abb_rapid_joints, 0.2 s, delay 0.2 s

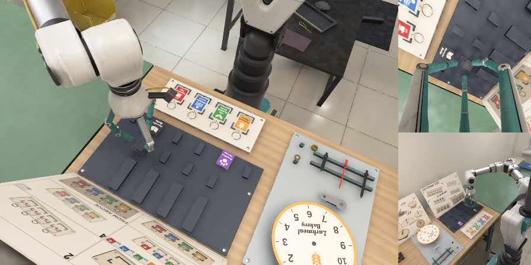R joints 105 40 -102 101 -85 82 -124, 518 -105 43, 0 0 -100, 100 7 0, 42, tips 0 -27 199, 24 13 200, -24 14 199. Torso joints 260. Camera 738 167 644, -45 -23 -87, -51 86 4
MoveAbsJ [105.1,39.9,-102.0,101.1,-85.3,82.3,-123.5], vmax, fine, tool0;
g_MoveTo 41.9;
Set_thumb [0.0,-27.1,199.5];
Set_index [24.0,13.5,199.8];
Set_middle [-23.8,13.8,199.3];
Set_torso [259.8];

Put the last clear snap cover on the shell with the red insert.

MoveAbsJ [103.3,39.7,-102.7,100.8,-86.9,80.7,-123.1], vmax, fine, tool0;
g_MoveTo 41.5;
Set_thumb [0.0,-26.6,199.5];
Set_index [23.7,13.6,199.4];
Set_middle [-22.9,13.3,199.8];
